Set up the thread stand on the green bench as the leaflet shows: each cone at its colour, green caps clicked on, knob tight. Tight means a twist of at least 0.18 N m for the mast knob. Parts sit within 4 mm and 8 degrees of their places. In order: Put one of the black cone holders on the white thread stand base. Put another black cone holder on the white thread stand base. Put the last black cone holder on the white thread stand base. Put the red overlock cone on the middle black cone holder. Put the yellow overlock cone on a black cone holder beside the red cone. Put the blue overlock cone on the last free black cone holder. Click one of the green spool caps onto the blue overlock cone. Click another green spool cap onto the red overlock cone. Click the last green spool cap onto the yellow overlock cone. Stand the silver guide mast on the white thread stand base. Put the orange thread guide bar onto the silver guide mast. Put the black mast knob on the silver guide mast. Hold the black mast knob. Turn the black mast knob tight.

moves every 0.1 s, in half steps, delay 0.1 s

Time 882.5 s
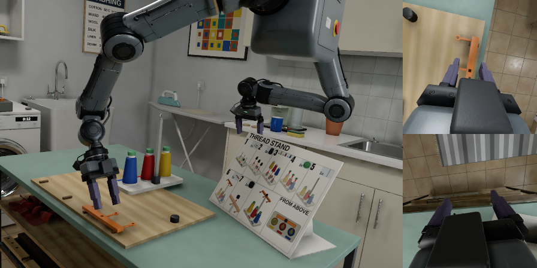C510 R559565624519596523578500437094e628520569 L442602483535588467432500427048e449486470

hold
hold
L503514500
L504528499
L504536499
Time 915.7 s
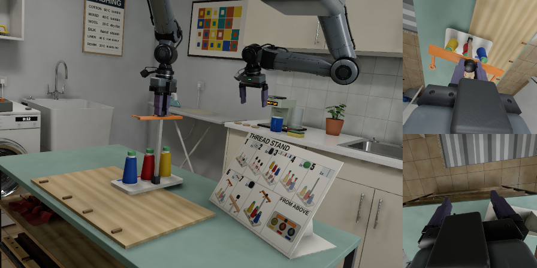C510 R559531624519596523578500437094e628486568 L466544569500600499431500427026e458432510

L500500500500604500500
L500500500500604500500e505478512
L500500500500604500500e501496504
L500500500500604500500e498502494
L500500500500606500500e500496500
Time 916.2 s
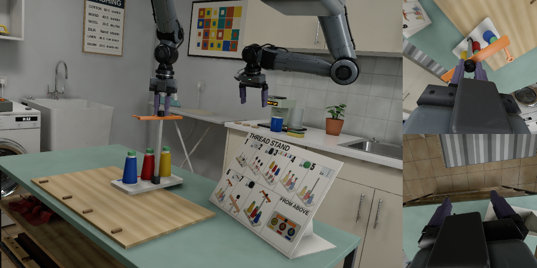C510 R559531624519596523578499437094e628486568 L466544569500600500402500519026e459426513

L500500500500606500500e500500500
L500500500500606500500e499500499
L500500500499604499500e500498497
L500500500499580499500
L500500500500538500500
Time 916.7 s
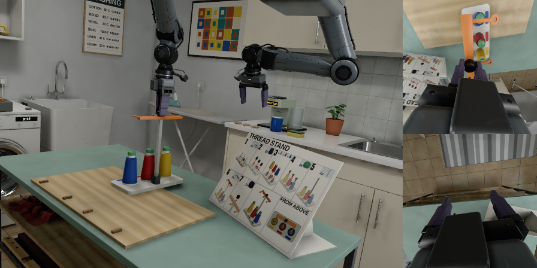C510 R559531624519596523578500437094e628486568 L466544569500600500466500594026e459425514

L500500500500510500500
hold
hold
L500500500500500500512
hold
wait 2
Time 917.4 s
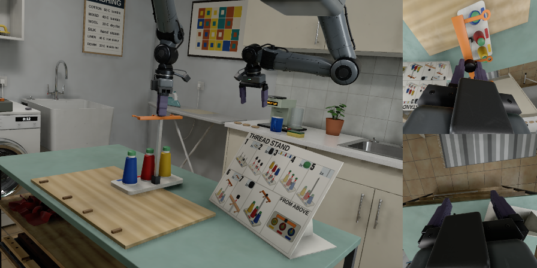C510 R559531624519596522578500437094e628486568 L466544569500600500470500595027e459425514

hold
hold
L500500500500478500500
L500500500500436500500
L500500500501408499500
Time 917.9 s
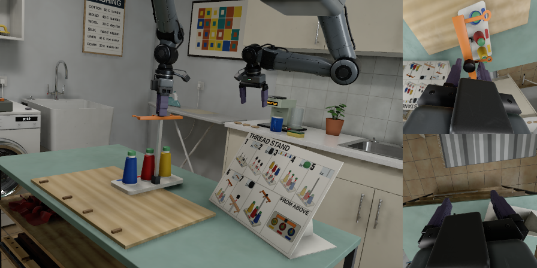C510 R559531624519596523578500437094e628486568 L466544569500600500464500593038e459425513

L500500500501400499500
L499500499500400500500
L500500500500400500500
L500502500500400500500
L500502500500400500500
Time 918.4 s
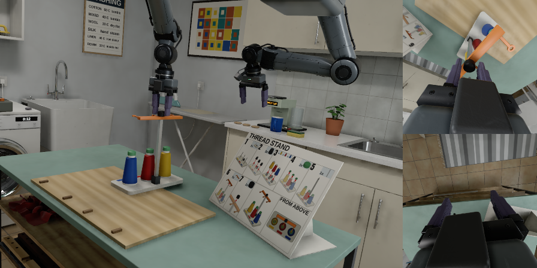C510 R559531624519596522578500437094e628486568 L466544569500600501404500527038e457434508

L500500500500400500500
L500500500500400500500
L501500501500400500500
L500500500500400500500
L500500500500400500500
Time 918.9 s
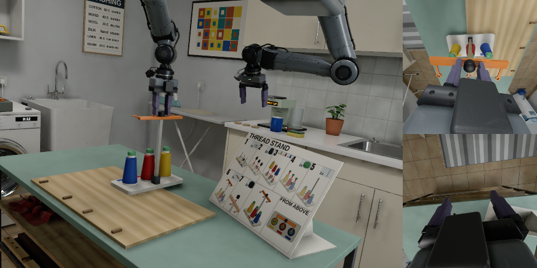C510 R559531624519596522578500437094e628486568 L466544569500600501429500429038e458444503

L500502500500400500500
L500500500500400500500
L500500500500400500500
L500500500500400500500
L501500499500400500500
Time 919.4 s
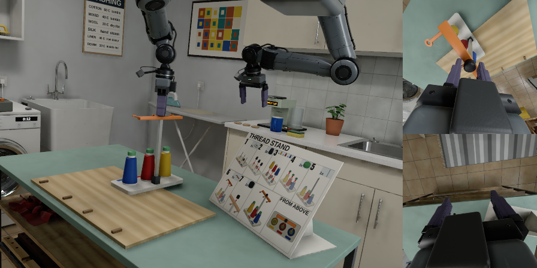C510 R559531624519596522578500437094e628486568 L466544569500600500508500400038e459450501

L500500500500400500500e504508499
L500502500500400500500e501500501
L499500501500400500500e500496503
L500500500500400500500e500498503
L500498500500400500500e501500501
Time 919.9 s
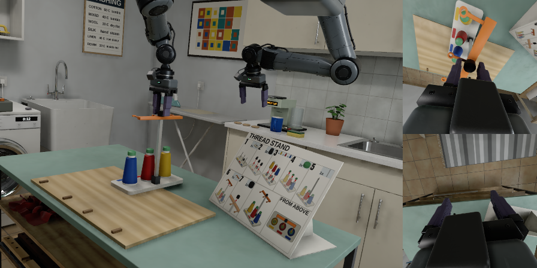C510 R559531624519596522578499437094e628486568 L466544569500600500586500450038e461453500

L501500501500400500500e501498501
L500500500500422500500
L500500500500462500500
hold
hold
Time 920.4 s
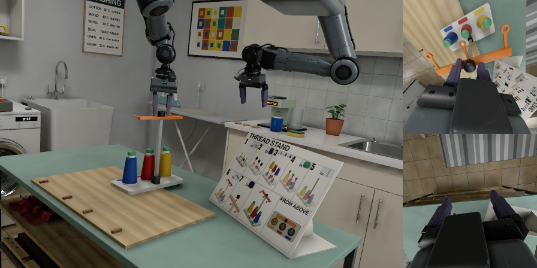C510 R559531624519596522578499437094e628486568 L466544569500600500598501522038e461453500

L500500500500502500462
Le496494501
hold
hold
hold
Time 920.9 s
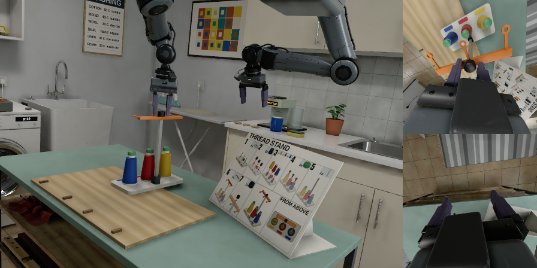C510 R559531624519596523578500437094e628486568 L466544569499600500598501521030e461452500

hold
L501500501500524500500
L501500501500566500500
L500500500500594500500
L500500500500604500500
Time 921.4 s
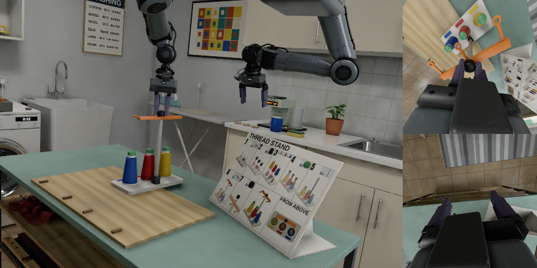C510 R559531624519596522578500437094e628486568 L466544569499600500598501478026e460450501

L500500500499606499500
L500500500500604500500e491468514
L501500499500604500500
L501500499500606500500
L500500500500606500500
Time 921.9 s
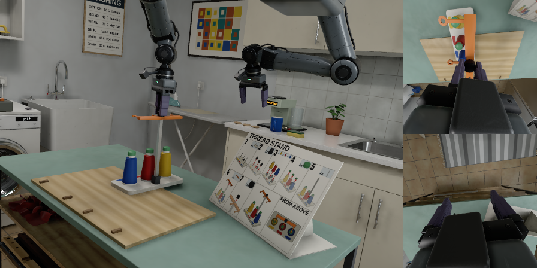C510 R559531624519596523578500437094e628486568 L466544569500600501543501410026e458443503

L500500500499604501500
L500500500499604501500
L500500500500604500500
L500500500500604500500e500464518
L500500500499606501500
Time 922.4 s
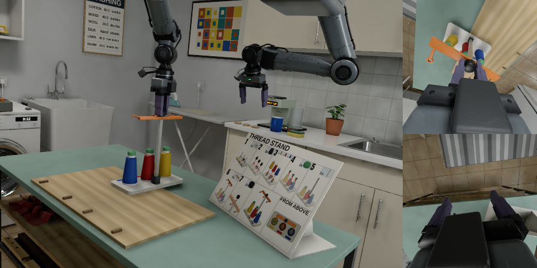C510 R559531624519596522578500437094e628486568 L466544569500600501439501421026e457434508

L500500500499606501500
L499500499500604500500
L499500499500604500500
L500500500500604503500e506482513
L500500500500604503500e503496503
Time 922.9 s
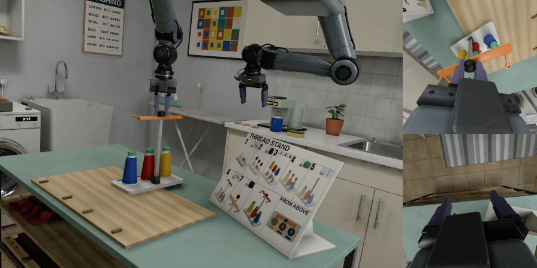C510 R559531624519596523578500437094e628486568 L466545569501600500400501509026e458426513

L500500500500604503500e501504501
L497500500501604501500e499502499
L497500500501606501500e501494504
L499500501501606501500e502494506
L500500503500606503500
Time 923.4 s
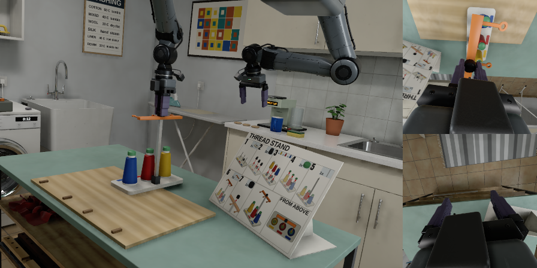C510 R559531624519596522578500437094e628486568 L466545569501600500454501589026e459426513

L499500501501580501500
L499500501501538501500
L500500500
hold
hold
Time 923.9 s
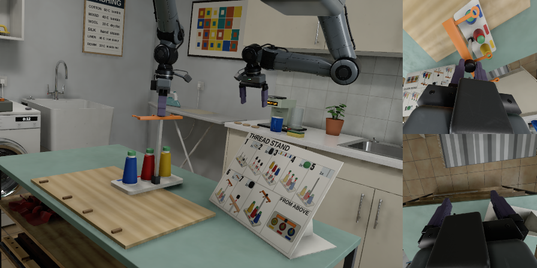C510 R559531624519596522578499437094e628486568 L466545569500600499489501599026e460423516

L499500501500500500512
hold
hold
hold
L500500500501496501500
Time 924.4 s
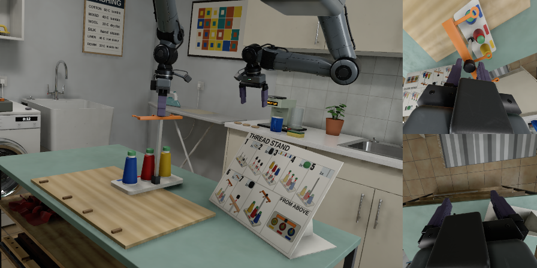C510 R559531624519596522578500437094e628486568 L466545569500600499489501599038e460423516

L500500500501464501500
L500500500500422500500
L501500499500400500500
L501500499500396500500
L500500500500396500500
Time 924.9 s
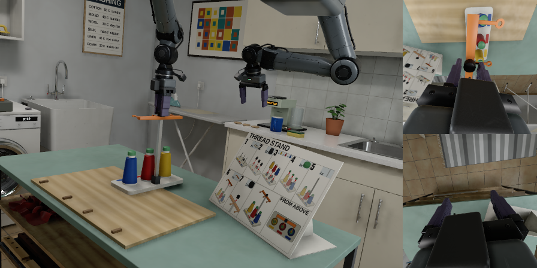C510 R559531624519596522578499437094e628486568 L466544569500600500428500570038e458429511

L499500501499396501500
L500502500499396501500
L499502499500394500500
L499500499500396500500
L500500500499396501500
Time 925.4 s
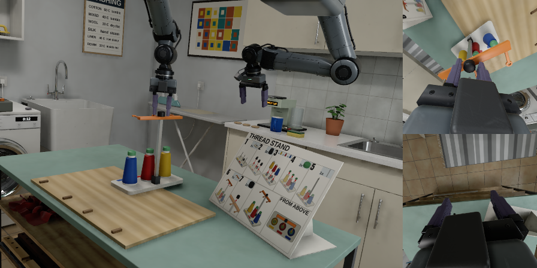C510 R559531624519596522578500437094e628486568 L466544569500600499403500477038e457438506

L503500500499396501500
L501500499500396500500
L500500500500396500500
L500502500499396501500
L500502500499394501500
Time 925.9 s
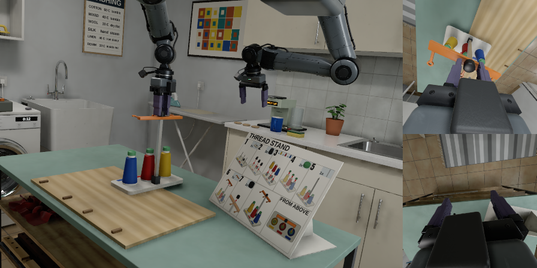C510 R559531624519596522578500437094e628486568 L466544569501600499467499406038e459446503

L500500500499396501500
L500500500499396501500
L501500501501396501500
L500500500500396500500e500508494
L500500500500396500500e500500500
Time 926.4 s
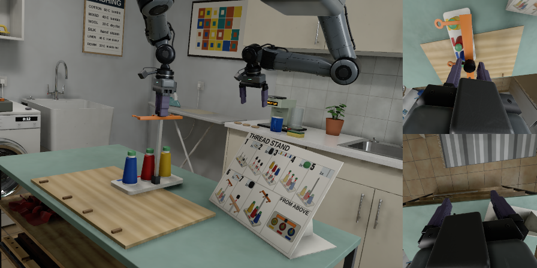C510 R559531624519596522578499437094e628486568 L466545569501600499554499416038e461452501

L500498503499396501500e500498500
L501502499499394501500
L500500500500394500500e500504497
L500500500500398500500e499498499
L499498501500432500500
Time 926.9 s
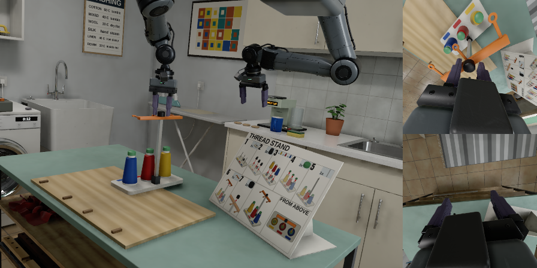C510 R559531624519596523578500437094e628486568 L466544569501600500600499510038e461453500

L501500499500474500500
hold
L500500500500500500462
hold
hold
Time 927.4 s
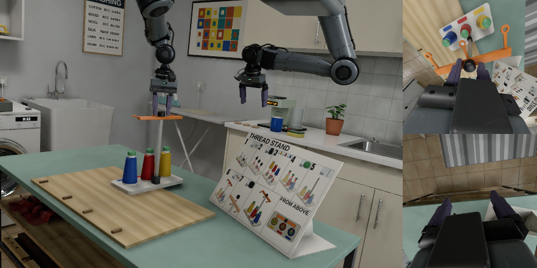C510 R559531624519596522578500437094e628486568 L466544569501600500598499521032e461453500

hold
L500502500500504500500
L500502500500536500500
L500502500500578500500e491476511
L500502500500600500500
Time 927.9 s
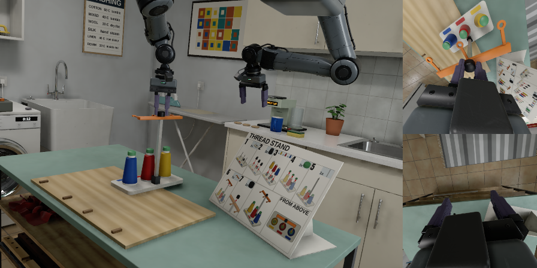C510 R559531624519596522578500437094e628486568 L466544569501600500600499492026e460451501

L501502499500604500500
L501502499500606500500
L500502500500606500500
L500502500500604500500
L501502499500604500500
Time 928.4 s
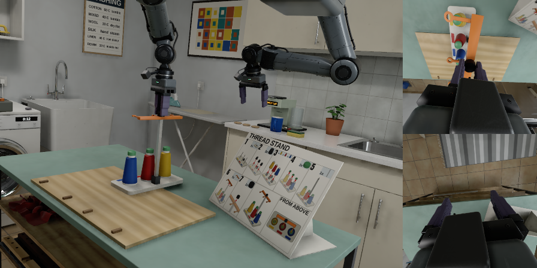C510 R559531624519596523578500437094e628486568 L466544569501600499555499417026e458445503

L501502499500604500500e496468517
L500502500500604500500
L500502500499606499500
L501502499500606500500
L501500499501604499500
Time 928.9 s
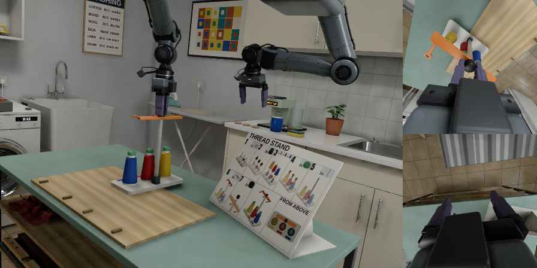C510 R559531624519596523578500437094e628486568 L466545569500600499450499413026e457436508

L500500500500604500500
L501500501500604500500
L500500500500604500500e506466522
L500500500500606500500
L500500500499604499500e506482513
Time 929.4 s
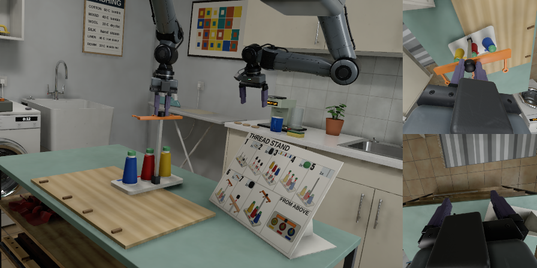C510 R559531624519596523578500437094e628486568 L466545569500600499401500485026e458429512

L500500500499604499500e501498501
L500500500500604497500e499502499
L500500500500606497500e499502499
L501500499500606497500e499500499
L501500499500604497500e500494503
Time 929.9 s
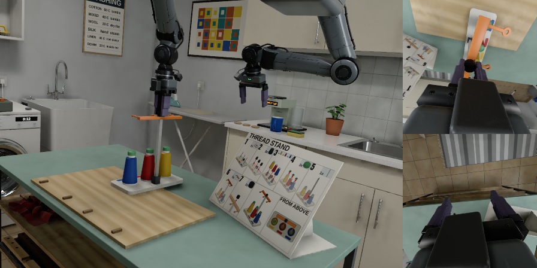C510 R559531624519596522578500437094e628486568 L466545569500600500435500576026e459426513

L500502500499600499500
L501500499499568499500
L501500499500528500500
hold
hold
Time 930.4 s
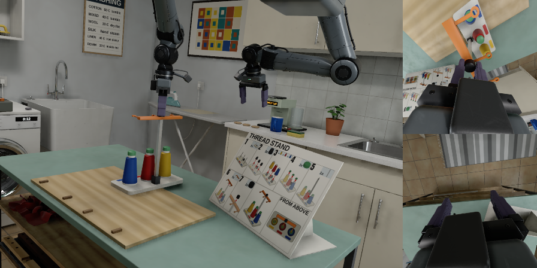C510 R559531624519596522578500437094e628486568 L466545569500600501490499599026e459423515

L500500500499500499512
hold
hold
hold
L500500500500496500500
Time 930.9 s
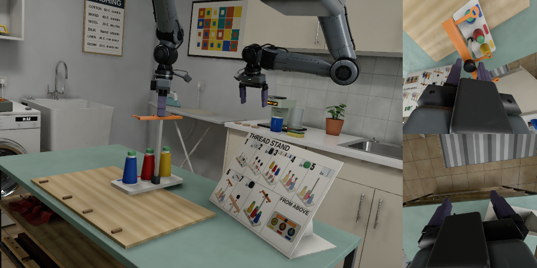C510 R559531624519596522578500437094e628486568 L466545569501600500490500599038e459423515

L500500500500464500500
L500500500500422500500
L500502500499400499500
L500502500499396499500
L500500500500396500500
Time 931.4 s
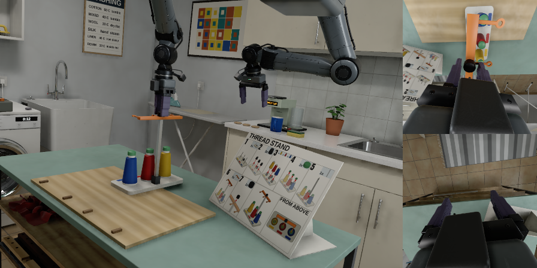C510 R559531624519596522578500437094e628486568 L466545569501600500436501577038e458428512

L500500500500394500500
L500500500500394500500
L500500500500396500500
L500500500500396500500
L500500500499396499500
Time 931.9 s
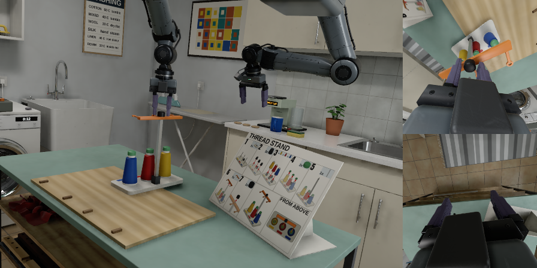C510 R559531624519596522578500437094e628486568 L466545569501600501403501477038e457439505

L500500500499396499500
L500502500500396500500
L500502500500396500500
L500500500500396500500
L500500500500396500500
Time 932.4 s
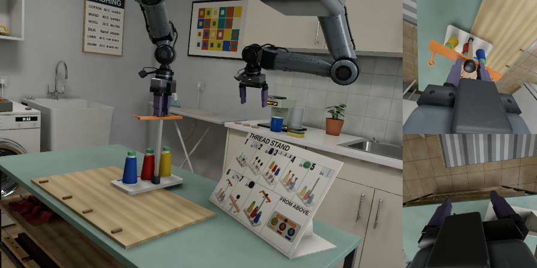C510 R559531624519596522578499437094e628486568 L466545569501600501458501409038e458446502

L500500500500394500500
L500500500500396500500
L500500500499396499500
L500502500499394499500
L500502500500396500500e506510498
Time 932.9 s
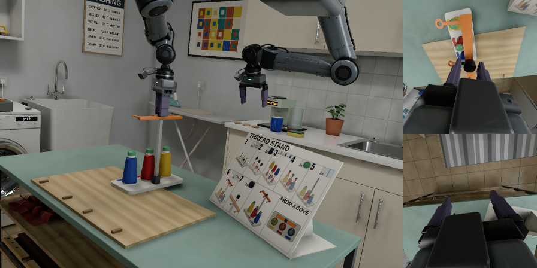C510 R559531624519596522578500437094e628486568 L466545569500600501554501416038e460453499

L501500499500396500500e501502499
L499498501500396500500e500498503
L500500500500396500500e500498503
L500500500500398500500e501500501
L500500500500430500500
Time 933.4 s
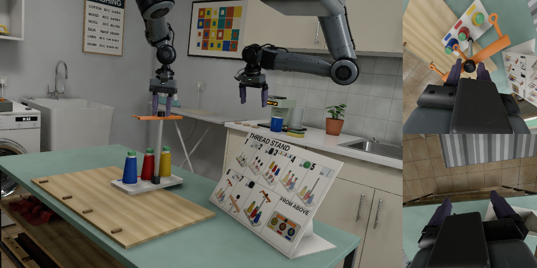C510 R559531624519596522578499437094e628486568 L466545569499600501600501500038e461455499

hold
L500500500500496500500
L500500500500500500462
hold
hold
hold
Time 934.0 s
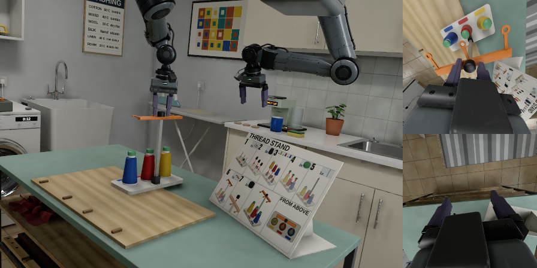C510 R559531624519596522578499437094e628486568 L466545569499600500598501521038e462455499

hold
hold
L500500500500502500500
L500500500500534500500
L500500500500574500500
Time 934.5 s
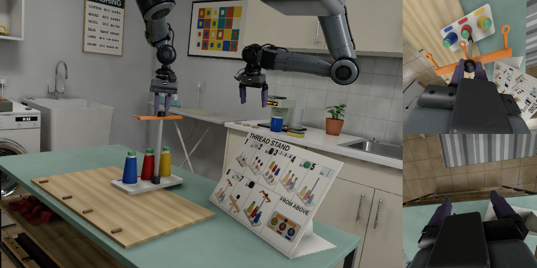C510 R559531624519596522578500437094e628486568 L466545569499600500598501521026e462455499

L500500500500594500500
L500500500500598500500
L500500500500598500500e487470509
L500500500500598500500
L500500500500600500500
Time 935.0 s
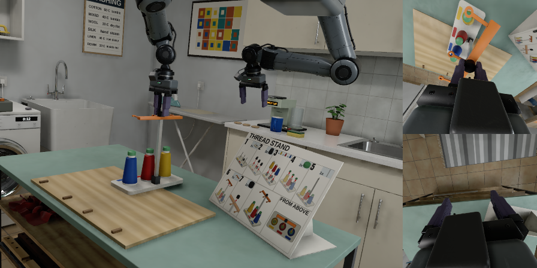C510 R559531624519596522578500437094e628486568 L466545569500600501581501441026e459449501

L500500500501598501500
L500500500501598501500
L500500500500598503500
L501500501500600503500
L500500500501598501500
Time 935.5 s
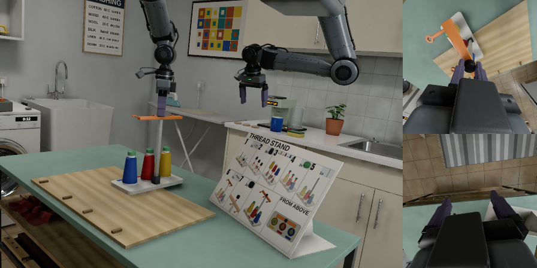C510 R559531624519596523578500437094e628486568 L466545569500600501490501401026e457441504

L499500501501598501500e498466515
L499500501500598500500
L500500500500598500500
L500500500501598501500
L500500500501600501500
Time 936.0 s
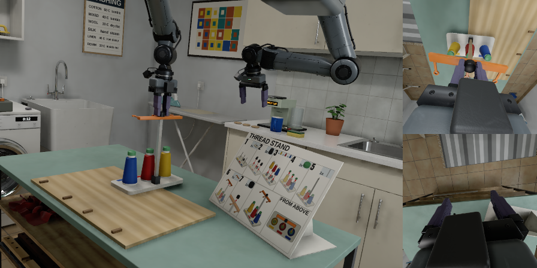C510 R559531624519596523578500437094e628486568 L466545569501600501419501441026e457434508

L501500501501600501500
L500500500501598501500
L500500500500598500500e506482516
L500500500500598500500e502492506
L500500500501596501500e501496504
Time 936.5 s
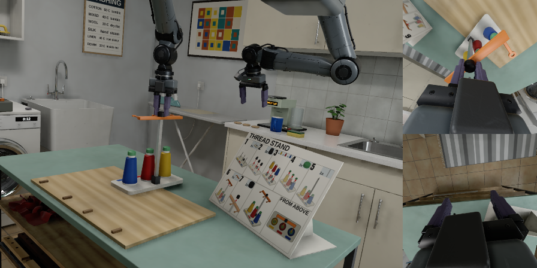C510 R559531624519596523578499437094e628486568 L466545569501600500408501540026e458427513

L500500500501566501500
L499500501500528500500
hold
L500500500
hold
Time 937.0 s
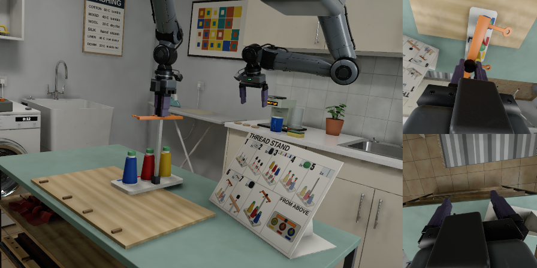C510 R559531624519596522578500437094e628486568 L466545569501600500430501572026e459426513

L500500500500492500500
L500500500500482500520
L500500500500486500500
L500500500500494500500
hold
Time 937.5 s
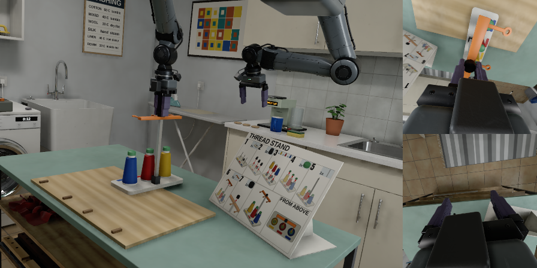C510 R559531624519596522578500437094e628486568 L466545569501600500424501565038e458427513

hold
hold
L500498500
L499480499
L498458494
L490444471
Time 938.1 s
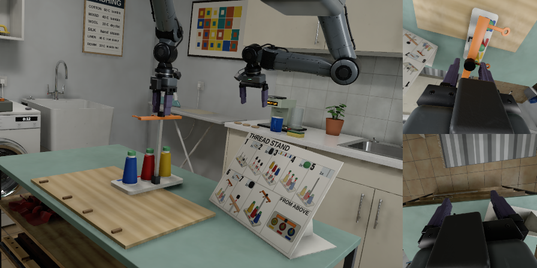C510 R559531624519596522578499437094e628486568 L466542569501600500424501565046e458425512

L479442441500500500540
L475446423500500500540
L476452422500500500540
L481464439499500499540
L486476457497500500540
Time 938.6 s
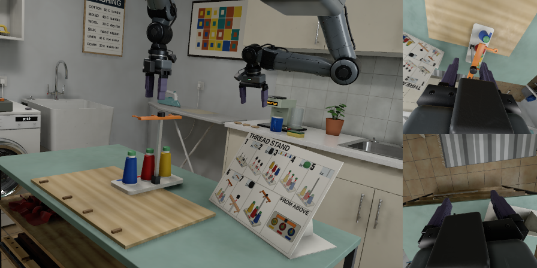C510 R559531624519596522578500437094e628486568 L461527552500600501424500565058e447412497

L493488477500500500529
L498496491500500500500
hold
hold
hold
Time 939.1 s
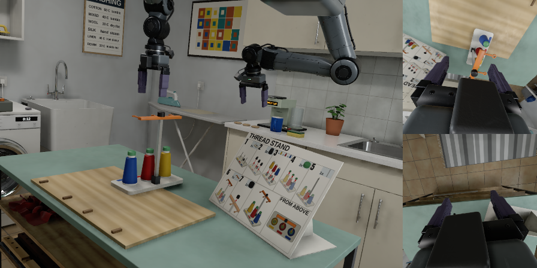C510 R559531624519596523578500437094e628486568 L459525547500600500424500565094e444409491

hold
hold
hold
hold
hold
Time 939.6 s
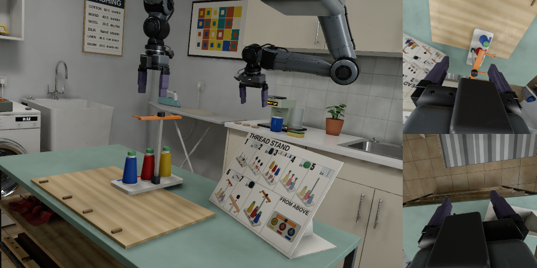C510 R559531624519596522578500437094e628486568 L459525547500600500424500565094e444409491

hold
